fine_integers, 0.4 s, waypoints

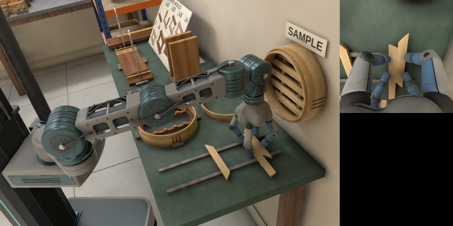R 715 40 31, 0 0 -100, 94 -34 0, 48, tips 0 -32 156, 39 0 156, 0 35 156, -36 0 156. Base. Camera 624 -701 720, -17 79 -59, 98 11 -15
71488,4035,3110,-25669,-18107,0,4787,0,-3204,15608,3894,0,15630,0,3483,15643,-3577,0,15634,0,0,0

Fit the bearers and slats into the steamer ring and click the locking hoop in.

71195,4113,6485,-25652,-18103,0,3312,0,-2158,15246,2223,0,15079,0,1625,14993,-1710,0,14980,-1,0,2
